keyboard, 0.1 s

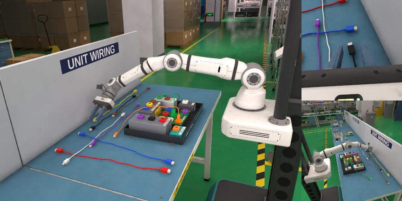R -325 577 1243, -45 57 -69, -84 0 55, 38. Base. Camera 636, -1 37 93, 100 4 0

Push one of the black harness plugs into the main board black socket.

> a2 f8 s6
